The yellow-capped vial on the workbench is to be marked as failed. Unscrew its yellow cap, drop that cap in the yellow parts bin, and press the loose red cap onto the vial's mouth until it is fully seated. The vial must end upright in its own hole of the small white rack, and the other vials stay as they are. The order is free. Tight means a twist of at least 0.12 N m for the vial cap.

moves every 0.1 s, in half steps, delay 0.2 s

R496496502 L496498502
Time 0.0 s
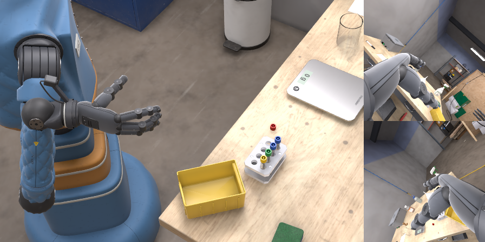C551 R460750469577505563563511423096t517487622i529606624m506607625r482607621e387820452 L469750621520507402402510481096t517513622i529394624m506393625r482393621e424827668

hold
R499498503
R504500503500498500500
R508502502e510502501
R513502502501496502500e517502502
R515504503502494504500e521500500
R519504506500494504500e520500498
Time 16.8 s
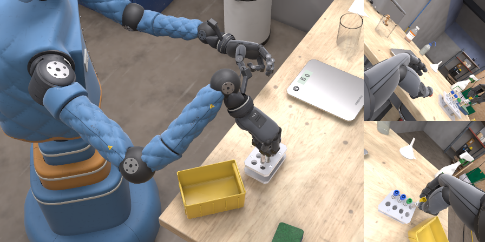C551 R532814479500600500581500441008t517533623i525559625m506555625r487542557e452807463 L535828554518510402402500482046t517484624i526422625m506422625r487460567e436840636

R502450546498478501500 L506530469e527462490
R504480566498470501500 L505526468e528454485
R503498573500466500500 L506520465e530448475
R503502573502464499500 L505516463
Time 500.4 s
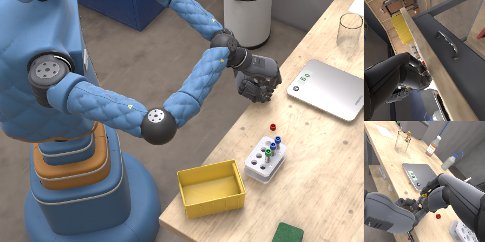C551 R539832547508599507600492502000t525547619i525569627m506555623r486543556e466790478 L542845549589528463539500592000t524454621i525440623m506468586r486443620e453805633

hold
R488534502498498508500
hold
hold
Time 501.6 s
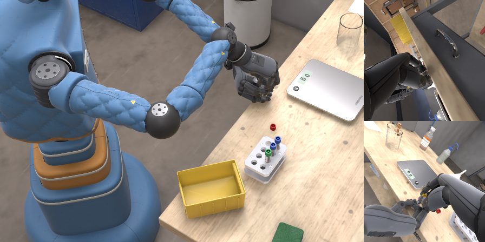C551 R539831548505600505598496480000t525547620i525568627m506555623r486543556e468788483 L542845549590521462539500592000t524453621i525440623m506468587r486442620e453809636

R495502498494532506500t496519490m500487493 L496498505495500491500m500494510r501509496
R495498498496532505500 L494498506495500491500i499511496
R496496497496530505500 L495498507496498493500
R498494496496528505500 L497498506496498493500
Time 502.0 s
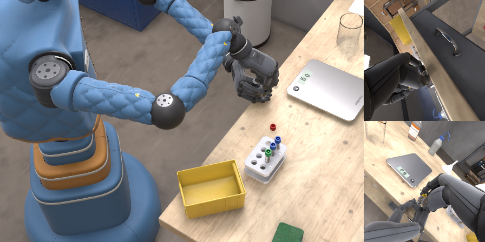C551 R538831548502600502590499457000t525546620i525568627m506554624r486543556e472787491 L542845549591513462539500592000t524452621i525440623m506469588r486440621e451814637

R498492496496518502500
hold
hold
hold
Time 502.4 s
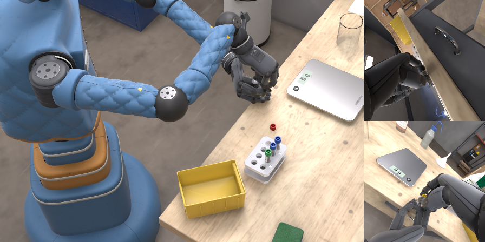C551 R538831548500600501584500446000t525546620i525568627m506554624r486543556e473787495 L542845549592510462538501592000t524451620i525440623m506469588r486439622e451816637

R496496502500500500500
hold
R497496499
hold
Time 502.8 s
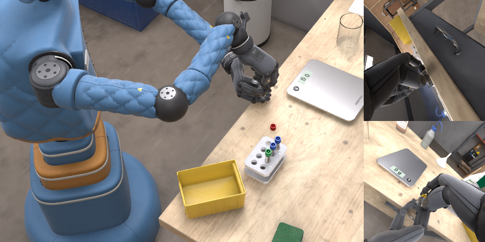C551 R538831548501600502585500447000t525546620i525568627m506554624r486543556e473787495 L542845549592510462538501592000t524451620i525440623m506469588r486439621e451816637

R496496502500500500500
hold
hold
R497496499
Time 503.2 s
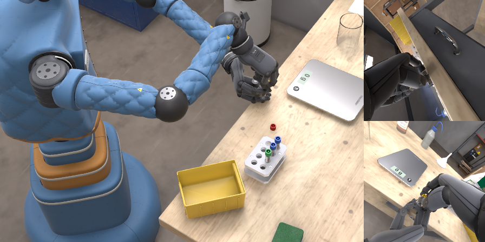C551 R538831549501600502585500447000t525546620i525568627m506554624r486543556e473787495 L542845549592510462538501592000t525451620i525440623m506469588r486439621e450816637

hold
Rt498511495i499487497m500494496
Rt500501500i500499500m500499500
Rt500499500i500501500m500501500
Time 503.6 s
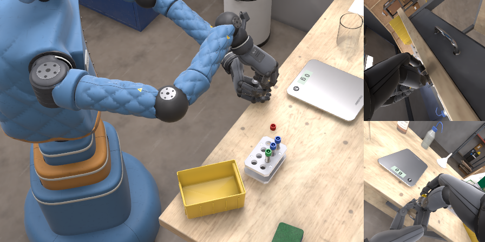C551 R538831549501600502585500447000t525545620i525568627m506554624r486543556e473787495 L542845549592510462538501592000t525451620i525440623m506469588r486439621e450816637

Rt500499500i500501500m500502500
Rt499498499i500501499m500502499
Rt499498500i500501499m500503500
Rt495488501i500503498m500512500r500499504
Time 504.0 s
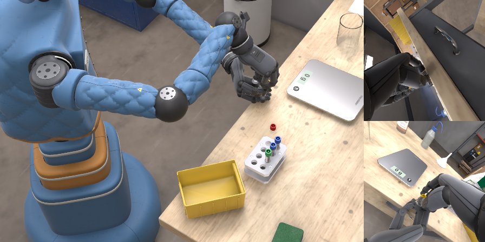C551 R538831549501600502585500447004t526543621i526571627m506556624r486543556e473787495 L542845549592510462538501592000t525451620i525440623m506469588r486440621e450817637

Rt492478503i501506498m500516501r500499505
Rt493481502i500503498m500512500r500499505
Rt496490501i500499499m500505500r500499505
Ri500497500r500499505
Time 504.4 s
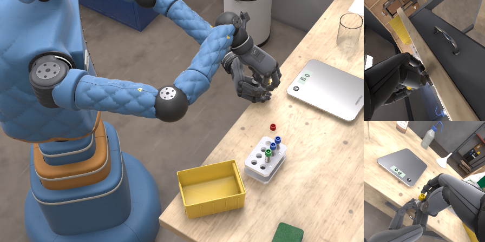C551 R538831548500600502585500447033t519524623i526576624m506571625r487542561e473787495 L542845550592510462538501593000t525451620i525440623m506469588r486441621e450817637

Rr500499504
Ri500498500
Ri500499500
R500496500500502500500
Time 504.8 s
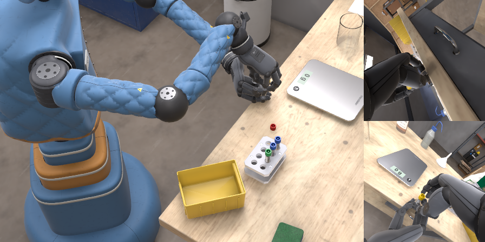C551 R538831548501600502585500447035t517521623i526573624m506572624r487540566e473787495 L542845550592510462538501593000t525451620i525440623m506469588r486441621e450817637

R504492498497506499500
R506490499496508500500
R506492503
R505490504500506500500
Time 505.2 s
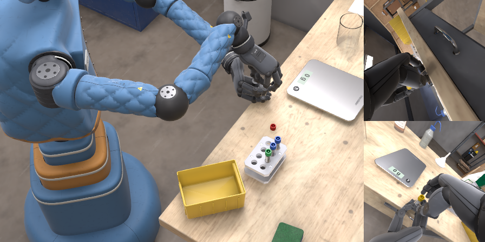C551 R539830548500600500583500444035t517521623i526572624m506572624r487540567e473787497 L542845550592510462538501593000t525451620i525440623m506469588r486441621e450817637

R503486505500512500500
R498484505500516500500
R497486504500516500500
R498490501499512498500
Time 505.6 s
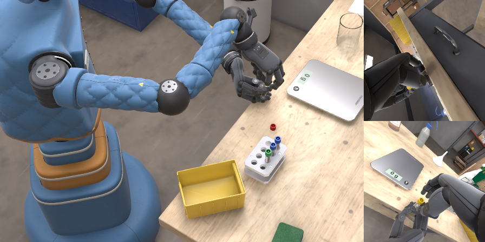C551 R541828549500600500578500437035t517521623i526572624m506572624r487540567e474786500 L542845550592510462538501593000t525451620i525440623m506469588r486441621e450817637

hold
hold
R496496500 L495496503502500495500
R494496501 L494496501501500490500
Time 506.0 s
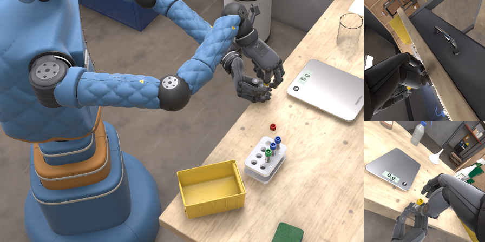C551 R541827549501600500574499433035t517521623i526572624m506572624r487540567e475785502 L542845550592510462538501593000t525451620i525440623m506469588r486441621e450817637

R492496502 L494496501502500487500
R492496502 L494496501502500487500
R492496502 L495496503502500487500
R492496502 L495496503502500487500
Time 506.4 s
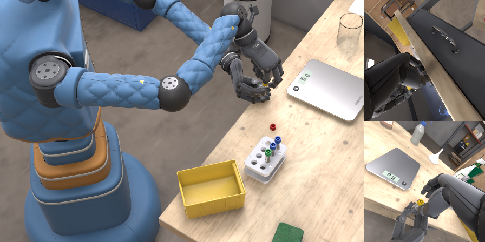C551 R540827549501600500574499433035t517521623i526572624m506572624r487540567e474785501 L541845549593503462538496592000t525451620i525440623m506469588r486441621e449819638

R494496501 L494496501501500490500
R494496501 L494496501501500493500
hold
hold
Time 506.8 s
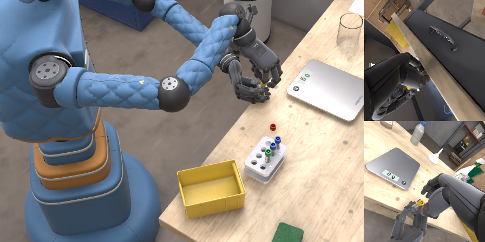C551 R539826549501600500574499433035t517521623i526572624m506572624r487540567e474785501 L541845549592497462538492592000t525451620i525440623m506469588r486441621e449821638

hold
R496498500t499504500i500496500m500495500
hold
Rt500504500i500496500m500495500
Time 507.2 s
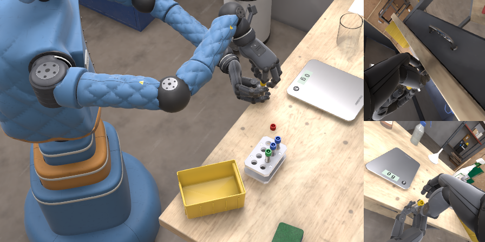C551 R539826549501600500574499433033t517522623i526571624m506571624r487540567e474785501 L541845550592496462537492592000t525451620i525440623m506469588r486441621e448822638

R496496502t500503500i500496500m500495500
Rt500503500i500496500m500495500
Rt500503500i500496500m500495500
Rt500503500i500496500m500495500
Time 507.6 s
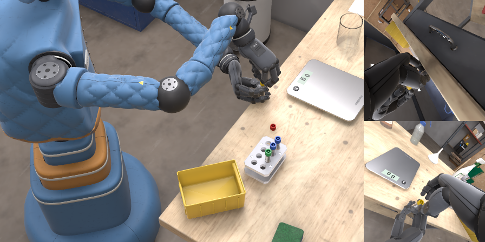C551 R539827549501600500574499433023t517526623i525567624m506565624r487540567e474785501 L541845550592496462537492592000t525451620i525440623m506469588r486441621e448822638

Rt500504500i500496500m500495500
Rt500504500i500496500m500495500
Rt500504500i500496500m500495500
Rt500504500i500496500m500495500
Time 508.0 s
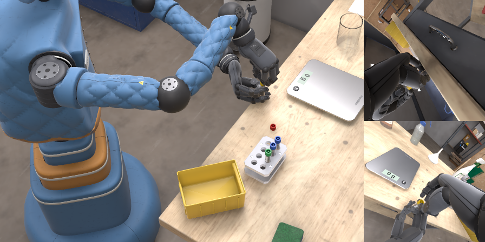C551 R539826549501600500574499433013t517530623i525562624m506558625r487540567e474785501 L541845550592496462537492592000t525451620i525440623m506469588r486441621e448822638

Rt500504500i500495500m500495500
Rt500504500i500495500
Rt500504500i500495500
Rt500504500i500496500
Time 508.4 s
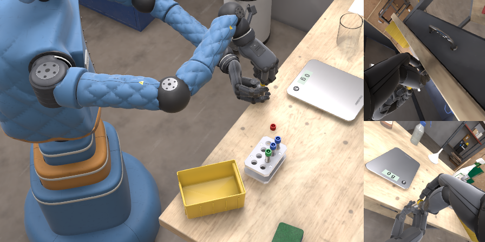C551 R539826549501600500574499433002t517536623i524556625m506552625r487540567e474785501 L541845550592496462537492592000t525451620i525440623m506469588r486441621e448822638

Rt500504500
Rt500504500
Rt500503499i500497499m500498499
Rt501507497i500495498m500496498r500500498
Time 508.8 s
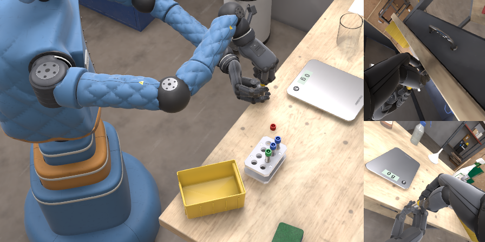C551 R539826549501600500574499433000t517539624i524552625m506551625r487540567e474785501 L541845550592496462537492592000t525451620i525440623m506469588r486441621e448822638

Rt501505498m500497499r500500497
Rt500503499i500497499m500499499r500500497
R496502502r500500497
R496506500
R496508500m500499500r500501498
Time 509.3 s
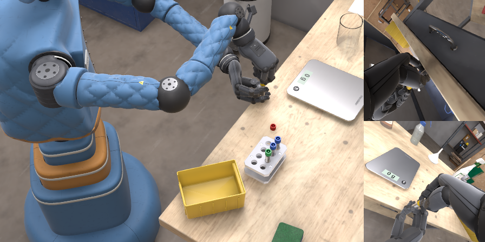C551 R539827549501600500574499433000t517540623i524552625m506550624r487540563e474785501 L541845550592496462537492592000t525451620i525440623m506469588r486441621e448822638

R496510500
R496516500t501503499m500499500
R496520500
R493524499i500499500
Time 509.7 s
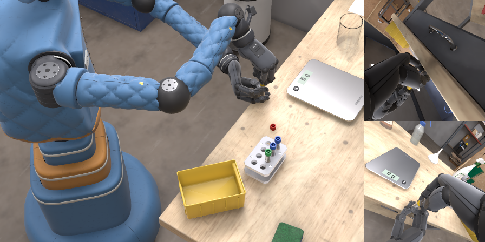C551 R539827549502600500574499433000t516540623i524551624m506550624r487541561e474786500 L541845550593496462537492592000t525451620i525440623m506469588r486441621e448822637

R493528499t501506499i500499500 Lm500495505
R493530499t501510497i500497499m500498499r500500499 Lm500494506
Rt502511497i500497499r500501498 Lm500494508
Ri500496499m500496499r500501497 Lm500494510
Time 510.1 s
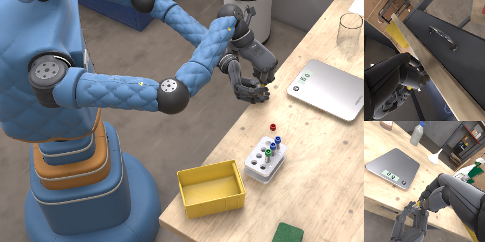C551 R539827549503600500574498433000t516539624i524549624m506548623r487541561e474786500 L541845550593496462537492592000t525451620i525440623m506469587r486441621e448822637

hold
R493528499r500501498
R494522501t502511496
R494514501t502510497i500499499m500500499r500500499
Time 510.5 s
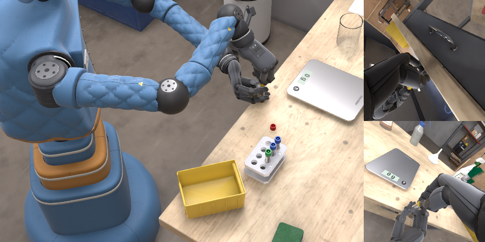C551 R539827549503600500574498433000t516539624i524548624m506547623r487542558e474786500 L541845550593496462537492592000t525451620i525440623m506469587r486441621e448822637

R496506500
R496500500t502511497m500499499
R496494500t502511496i500495498m500495498
R496492500
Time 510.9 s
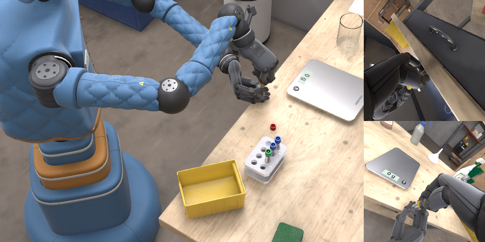C551 R539827549501600500574499433000t516540623i524550624m506549623r486543557e474786500 L541845550592496462537492592000t525451620i525440623m506469587r486441621e448822637

Ri500495498m500497498
Rm500498499
R496496502
hold
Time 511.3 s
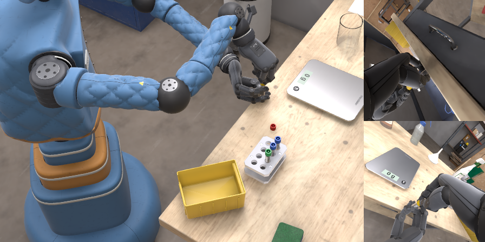C551 R538826549501600500574499433000t516541623i524551625m506549623r486543557e474786501 L541844549592496462537492592000t525451620i525440623m506469587r486442621e448822638

hold
Rt501506498i500497499m500500499r500499502
Rt501500499i500502499m500504500r500499505
Rt500497501i500505500m500507501r500498509
Rt500496501r500498507
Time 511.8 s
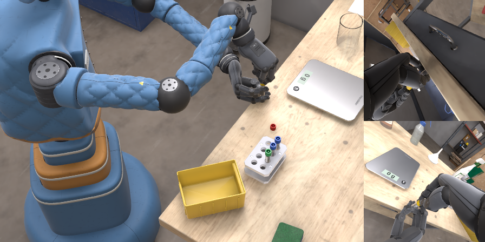C551 R538826549501600500574499433000t517541623i524552625m506550623r487542559e474786501 L541844550592496462537492592000t525451620i525440623m506469587r486442621e448822638

Rr500499505
hold
hold
hold
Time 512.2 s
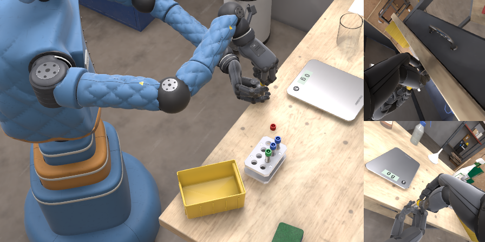C551 R538826549501600500574499433003t516537624i524556625m506556625r487540567e474786501 L541845550592496462537492592000t525451620i525440623m506469587r486442621e448822638

hold
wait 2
R498502501
R499506503
R497506504e500498504
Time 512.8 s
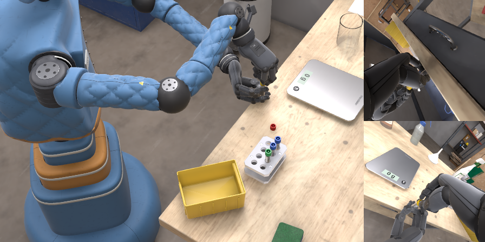C551 R538826549501600500574499433003t516537624i524556625m506556625r487540567e474786501 L541845550592496462537492592000t525451620i525440623m506469587r486442621e448822638

R496506502
R496508500
R496514500t501500500
R496518500
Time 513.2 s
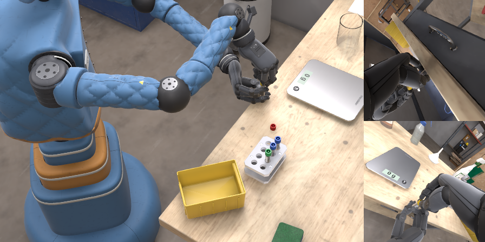C551 R539827549501600500574499433002t516538624i524556625m506556625r487540567e474785501 L541845550593496462537492592000t525451620i525440623m506469587r486442621e448822637

R495520498t501499500
R496522497
hold
R497520499499500503500
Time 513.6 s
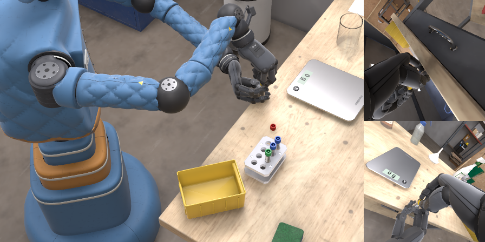C551 R538828549501600500574499433002t516538623i524556625m506557625r487540567e474786500 L541845550593496462537492592000t525451620i525440623m506469587r486442621e448822637

Ri500501500
Rt501498501
R496512500
R496506500
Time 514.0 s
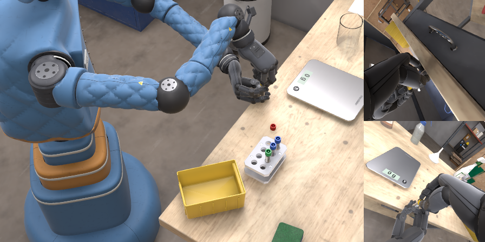C551 R538828549501600500574500433002t516538623i524556625m506557625r487540567e474786500 L541845550593496462537492592000t525451620i525440623m506469587r486442621e448822637

R497500499
R496496500t501498501
R496496502t501498501
R496496505
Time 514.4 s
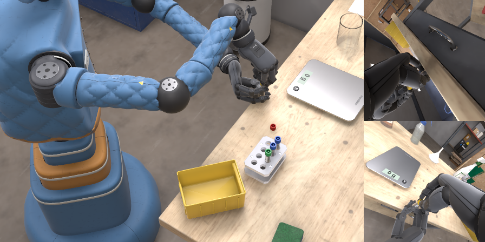C551 R538828549500600500574500433003t517538623i524557625m506556625r487540567e474786501 L541845550593496462537492592000t525451620i525440623m506469587r486442621e448822637

hold
hold
R496502502
R496506502t499499501i500499500
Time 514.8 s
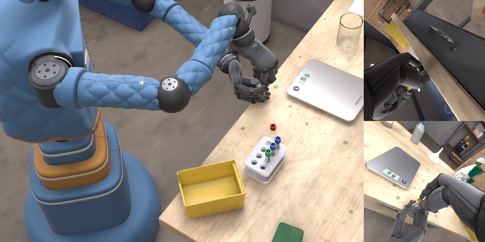C551 R538827549500600500574500433004t518537624i524557625m506556625r487540567e474785501 L541844550592496462537492592000t525451620i525440623m506469587r486442621e448822638

R496510502t499499500
R496514500t499499500
R496520500
R496524500
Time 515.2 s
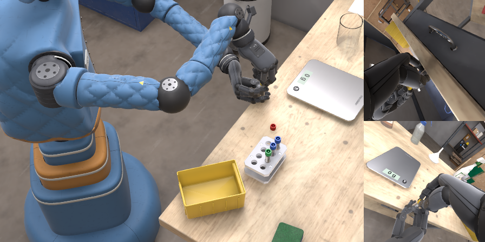C551 R538828549501600500574500433003t517537624i524556625m506557625r487540567e474786501 L541845550593496462537492592000t525451620i525440623m506469587r486442621e448822638

R496524500
hold
R495524498
Rt499500500
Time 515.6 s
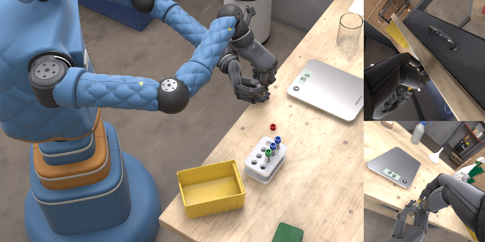C551 R538828549501600500574499433004t517537624i524556625m506557625r487540567e474786501 L541845550593496462537492592000t525451620i525440623m506469587r486442621e448822637

Rt499503500i500497500
Rt500505500i500495500
hold
Rt500504499i500497499m500497499
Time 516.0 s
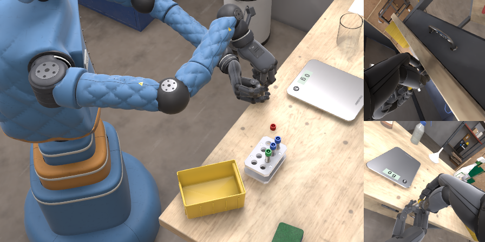C551 R538828549502600501574499433003t517537624i524556625m506557625r487540567e474786500 L541845550593496462537492592000t525451620i525440623m506469587r486442621e448822637

Rt501510496i500494497m500494497r500500498
Rt502517493i499491496m500491496r500500497
Rt502518493i499490496r500500497
Rm500491495r500500497
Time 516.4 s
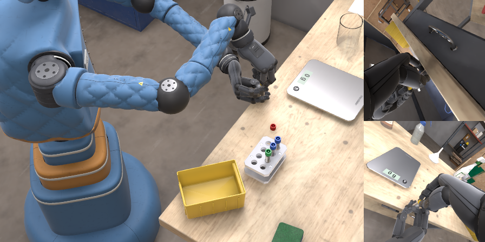C551 R538828549502600501574499433002t517538624i524555625m506557625r487540567e474786500 L541845550593496462537492592000t525451620i525440623m506469587r486442621e448822637

Rr500500497
Rr500500497
hold
R495526498r500500497
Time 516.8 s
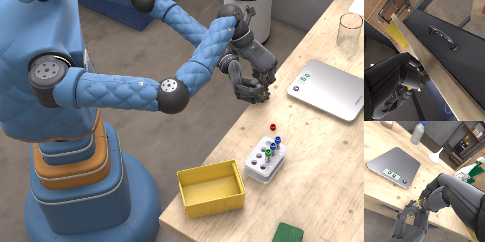C551 R538828549502600501574499433000t517541622i524554625m506557625r487540562e474786500 L541845550593496462537492592000t525451620i525440623m506469587r486442621e448822637

R495528498
R495530498
R495532498r500501498
R495534498
